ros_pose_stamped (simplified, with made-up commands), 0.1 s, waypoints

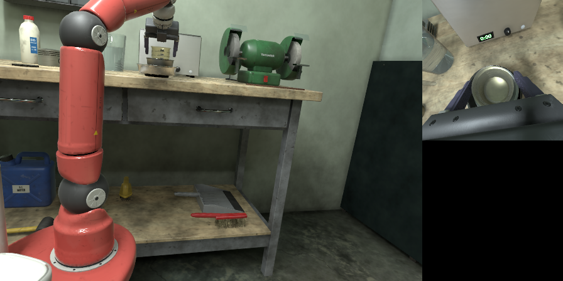R 510 2 994, 61 27 -74, 40 -92 0, 90. Camera -518 -433 948, 95 20 -25, 22 -97 9
pose: {position: {x: 0.5104, y: 0.0020, z: 0.9939}, orientation: {x: -0.914, y: -0.188, z: -0.351, w: 0.074}}
gripper: {position: 0.0900}

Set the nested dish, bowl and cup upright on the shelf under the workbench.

pose: {position: {x: 0.5081, y: 0.0012, z: 0.9940}, orientation: {x: -0.914, y: -0.188, z: -0.351, w: 0.075}}
